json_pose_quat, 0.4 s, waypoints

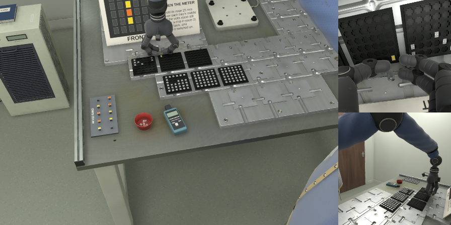R 918 -260 34, -1 0 -100, 86 52 -1, 13, tips 0 -18 159, 15 17 160, -15 17 160. Base. Camera 195 644 1046, 39 -50 -77, -82 -58 -3
{"arm": {"position": [0.918, -0.260, 0.034], "rotation": [0.002, -0.491, -0.871, 0.002], "gripper": 0.013, "thumb": [0.000, -0.018, 0.159], "index": [0.015, 0.017, 0.160], "middle": [-0.015, 0.017, 0.160]}, "base": [0.000, 0.000, 0.000]}

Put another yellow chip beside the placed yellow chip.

{"arm": {"position": [0.931, -0.255, 0.035], "rotation": [0.000, -0.394, -0.919, 0.002], "index": [0.015, 0.017, 0.161]}}
